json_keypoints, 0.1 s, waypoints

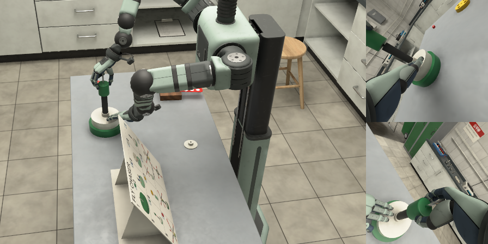R 479 -173 217, -1 3 -100, 98 22 -1, 37, tips 12 17 104, 21 67 105, 5 66 105, -8 36 47. L 402 -89 46, 5 -5 -100, -67 74 -7, 25, tips 47 -87 62, 22 -120 82, 4 -130 84, -15 -121 82. Base. Camera 546 1465 1292, -19 -77 -61, -98 21 4
{"right": {"points": [481.1, -177.0, 337.2, 451.7, -179.4, 217.4, 506.9, -167.0, 217.0], "thumb": [11.8, 17.3, 104.1], "index": [20.9, 67.3, 105.5], "middle": [4.8, 65.7, 105.4], "ring": [-8.4, 35.8, 47.1]}, "left": {"points": [395.7, -82.9, 166.1, 386.4, -72.0, 44.9, 416.6, -105.1, 47.9], "thumb": [47.0, -87.3, 62.3], "index": [22.2, -119.8, 82.0], "middle": [4.1, -129.9, 84.5], "ring": [-14.6, -121.3, 82.0]}, "base": [0.0, 0.0, 0.000]}

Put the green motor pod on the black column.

{"right": {"points": [474.7, -174.4, 335.5, 453.0, -164.6, 215.9, 493.6, -176.9, 215.1], "thumb": [15.0, 24.3, 103.0], "index": [19.2, 57.5, 104.5], "middle": [5.2, 56.8, 103.3], "ring": [-8.3, 35.9, 47.0]}, "left": {"points": [398.8, -84.6, 155.8, 388.7, -73.1, 35.8, 409.2, -95.7, 35.8], "thumb": [47.9, -86.9, 62.3], "index": [21.4, -119.3, 82.6], "middle": [3.0, -109.3, 101.6], "ring": [-14.4, -121.5, 82.5]}, "base": [0.5, -0.3, -0.001]}
